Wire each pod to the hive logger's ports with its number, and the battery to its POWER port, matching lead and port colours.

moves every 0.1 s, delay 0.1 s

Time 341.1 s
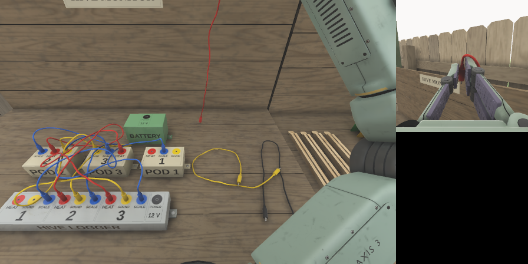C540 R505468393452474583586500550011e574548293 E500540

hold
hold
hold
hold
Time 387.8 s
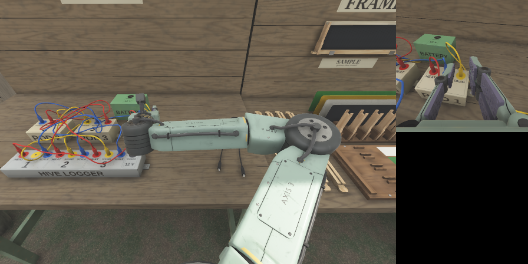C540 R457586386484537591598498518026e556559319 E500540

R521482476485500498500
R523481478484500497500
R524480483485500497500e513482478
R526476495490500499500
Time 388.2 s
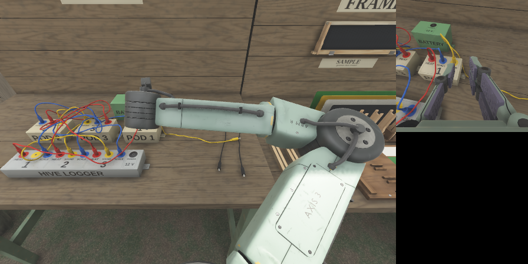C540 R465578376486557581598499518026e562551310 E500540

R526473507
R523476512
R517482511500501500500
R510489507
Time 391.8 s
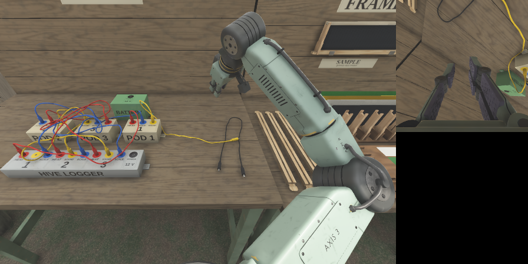C540 R519566395493578563417530453026e574572303 E500540

R510504508494524515500e495495506
R509504508493523515500
R509504508493523514500
R510506509494524514500
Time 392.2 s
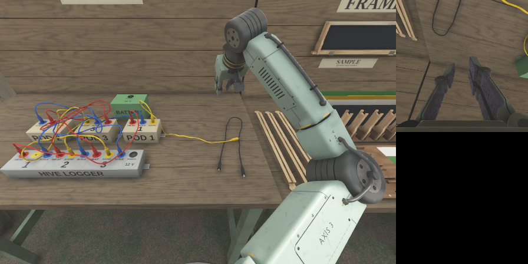C540 R523568399495582557402506483026e571571306 E500540

R509506509494525513500
R509507508494525512500
R508507508494525512500e492496509
R509508508494525511500e495489504
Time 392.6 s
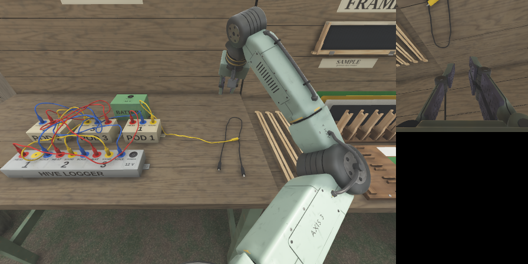C540 R527570403498587550403487520026e568571310 E500540

R509509508494525511500e497485501
R507509508494524510500e495489503
R506508507495521508500
R506509507495518505500
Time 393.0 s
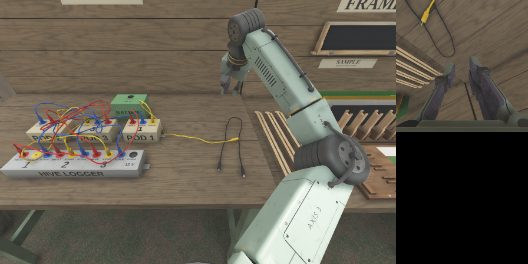C540 R530574406501591542419476554026e566566312 E500540

R506509506496515504500
R503506504498509502500
hold
hold
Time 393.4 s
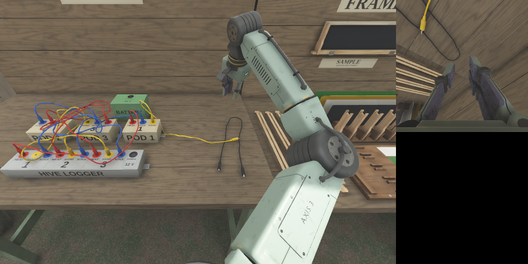C540 R532577408504593537432475569026e563566315 E500540

R500499500500500500500
hold
B499500500
B490500500
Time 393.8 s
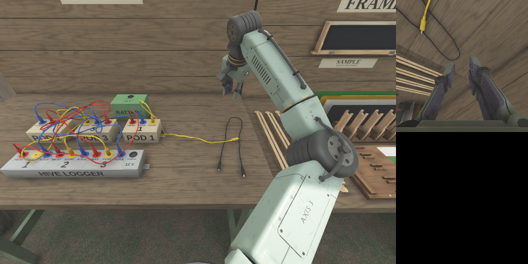C540 R533577408504593537432476569026e563566315 E500540

B475500500
B460500500
R500497497 B451500500
B450500500
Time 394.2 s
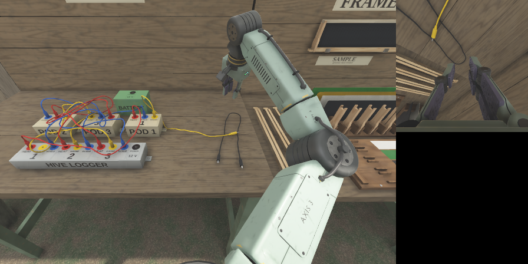C540 R532577408504593536432476569026e562566318 E500540

B458500500
B473500500
B490500500
hold
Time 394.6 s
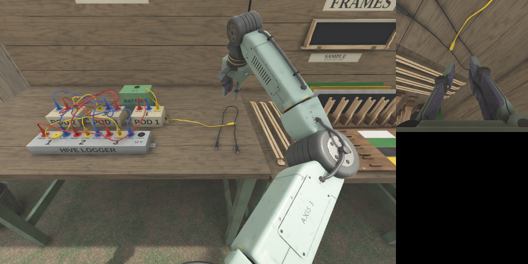C540 R532576408504593537432475569026e563566316 E500540

hold
hold
hold
hold
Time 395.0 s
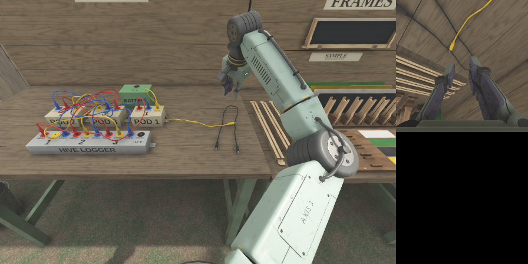C540 R532577408504593537432475569026e563566315 E500540

R501502501499500500500
R503510505495501498500
R506521509491501497500e488491510
R507531512488502496500e483490513
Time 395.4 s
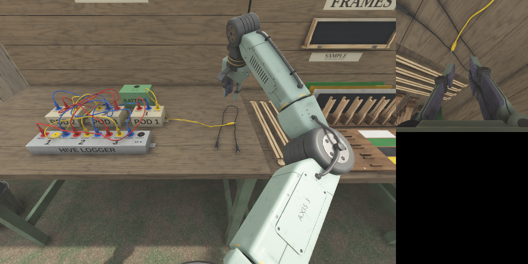C540 R533580410506595532432480571026e561566316 E500540

R507536511486503495500e477496518
R504536508488502496500e479505518
R502533504492501497500e488509512
R501527502496500498500e496511505
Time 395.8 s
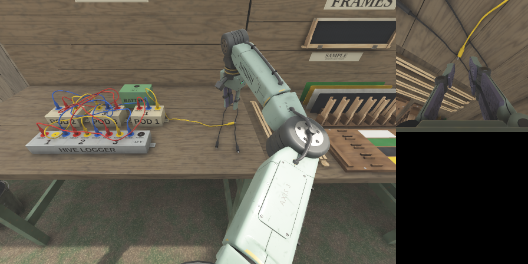C540 R536595414512598514434498575026e553564323 E500540

R500521501e501510501
R499511500
hold
hold
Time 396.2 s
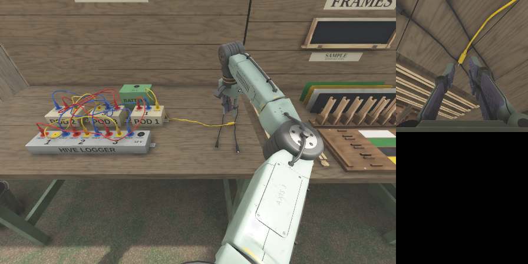C540 R536602414513598511434500575026e552568324 E500540

R500500500
R500502500500501501493
R503508502498507503500
R505514505497513505500
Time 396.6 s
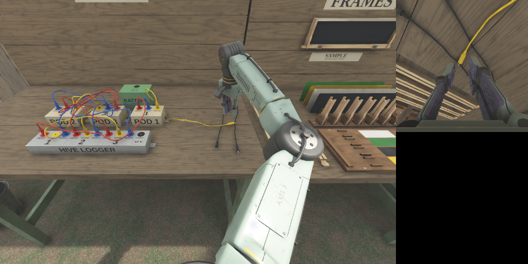C540 R536603414512599511435500576023e552568324 E500540

R504516506497516505500
R503516504497516506500
R503516503497516506500
R502517502497515506500
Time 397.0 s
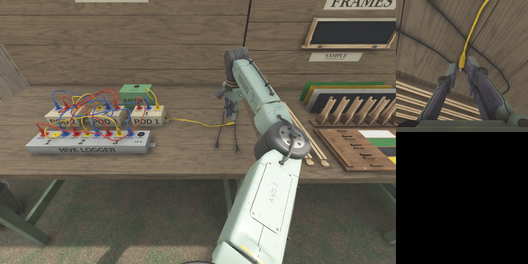C540 R538610416505600504454499589019e548571327 E500540

R501517502497512504500
R501517501498508503500
R500516500
R500513499
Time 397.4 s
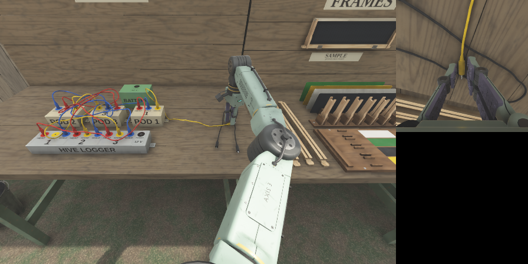C540 R538617417500600500469500595019e545575329 E500540

R495507498
R490502497501500499500e505500498
R490501498502500495500
R495500499503500491500
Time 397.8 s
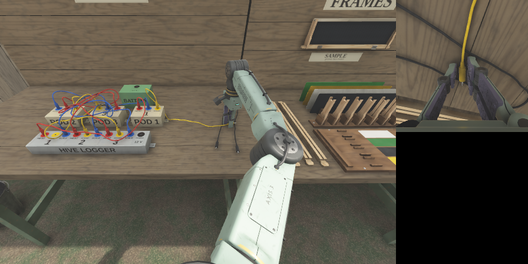C540 R536619416501600501469500595019e547577328 E500540

R497500499503500490500
R498500499503500490500
R499501500501499494500
R499501500500499497500
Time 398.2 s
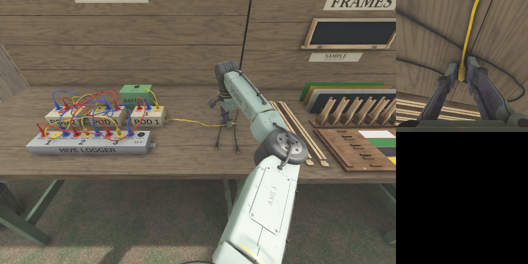C540 R535619416516599506469499595019e549577327 E500540

hold
R500502500
R500502500500500500481
hold
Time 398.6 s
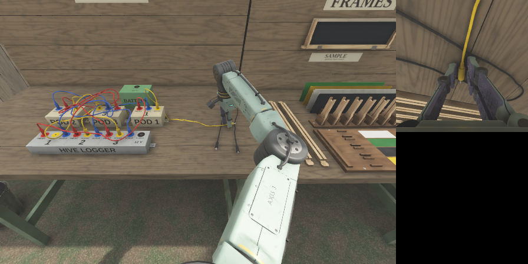C540 R535619416517598506468500595019e549576327 E500540

R500502500499500500500
hold
hold
hold
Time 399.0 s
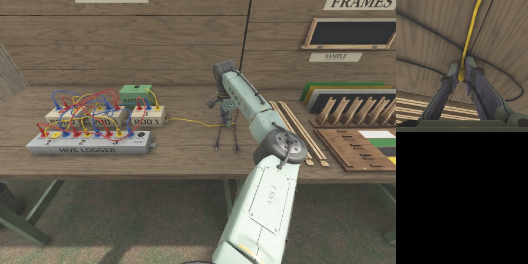C540 R534619416517598506469500595012e549576327 E500540

hold
hold
hold
hold
R500488500
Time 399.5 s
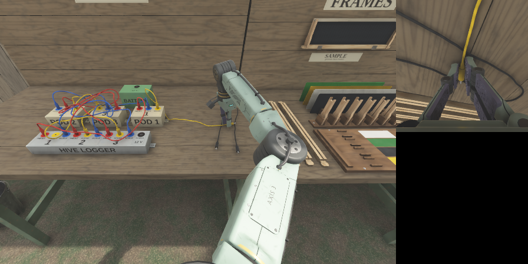C540 R534619416517598506468500595011e549576327 E500540

R500473500
R496454501
R492444502500499500500e483466506
R487440503501492499500e483463503
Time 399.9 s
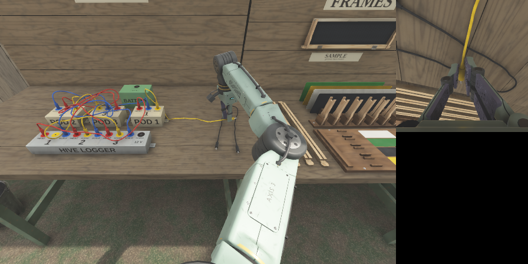C540 R534608416516598505469500595011e547571328 E500540

R483444504503483499500e486469502
R480449504504476498500e490474499
R477454505504473497500e489476499
R473460505504472496500e489479499
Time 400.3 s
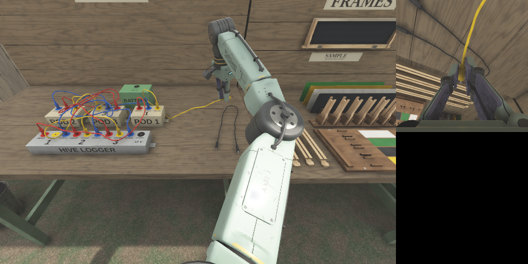C540 R527584417516598512448498586011e540557329 E500540

R470463505504472495500
R469466505504473494500
R467469506504473493500
R464472506505473492500
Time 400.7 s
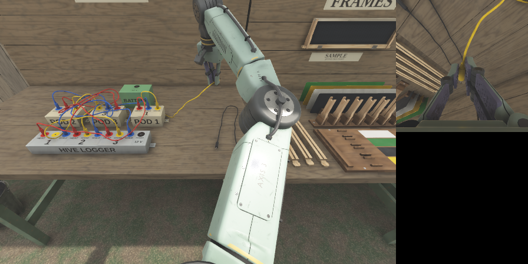C540 R514567419515596525418499557011e535549329 E500540

R462475506505473492500
R461476505504473491500e483487500
R459478505505473490500e483487500
R457480504505473489500e482489500
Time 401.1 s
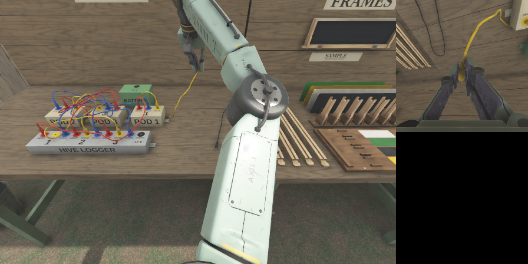C540 R498556422515592537402508520011e527543329 E500540

R457483504505474489500e482492501
R456484503505475488500e480492502
R455486503505475487500e479493502
R454488502505475486500e479494501
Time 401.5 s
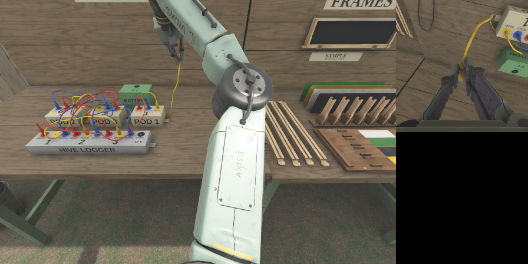C540 R480548423513586549404524483011e519539330 E500540

R454491501505476486500e479495501
R452492500506476485500e478500503
R453493499506477484500e477504505
R453495499506477483500e476504504
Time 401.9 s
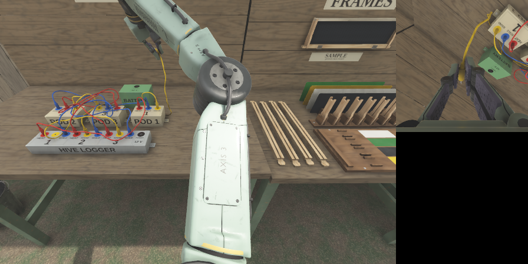C540 R460543424512580560424546454011e509537330 E500540

R453496498506478483500e475506504
R451498496506478482500e474505503
R452500494506479481500e475506503
R454501493506480481500e475508503
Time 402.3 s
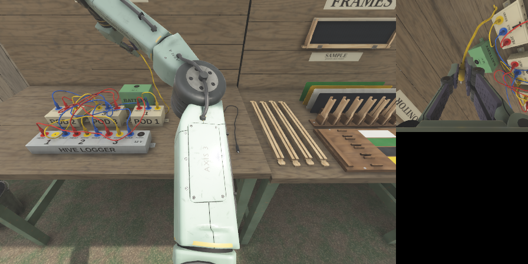C540 R439542423510571570457566438011e498539332 E500540

R453502492506480480500e475506500
R454504491506481479500
R454505489507482479500e476507499
R455507488507482479500e477509500
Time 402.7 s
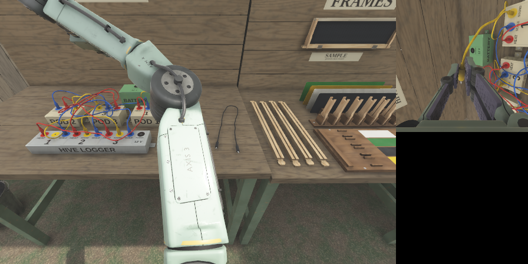C540 R419543419508562578498578438011e487541332 E500540

R457509487507483478500
R457510484507484477500
R458511482507485477500
R459514481507485477500
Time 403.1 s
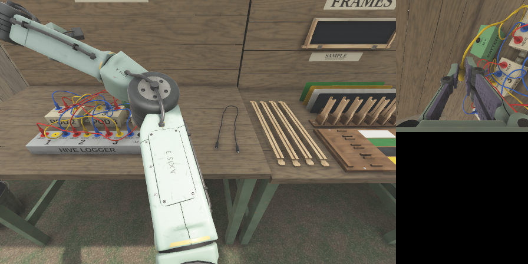C540 R400546413506551586539578451011e477544331 E500540

R460516479507485476500
R463516478507487476500e478509495
R464518475507488475500e477510494
R465521473507488475500
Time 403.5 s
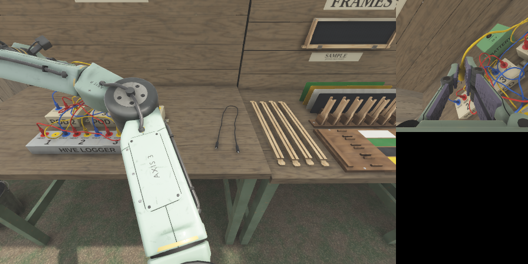C540 R383552404503540592573562470011e467547329 E500540

R469521472508489475500
R471524469508490474500
R472527468508491474500
R475530466508493475500
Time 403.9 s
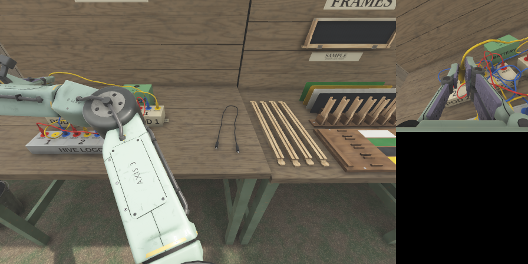C540 R369562392501528596594532490011e458550325 E500540

R479532465507494477500
R483533466504496485500e481507490
R487532470
R491528475
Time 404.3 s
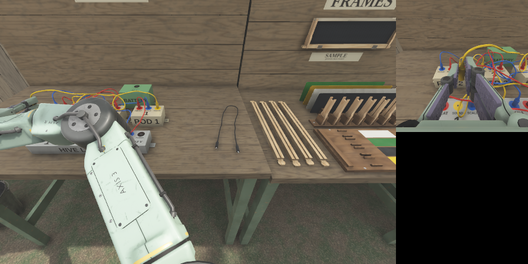C540 R360575377499518598600501501011e450553321 E500540

R494523482
R497512491500500500500
R499504496
hold
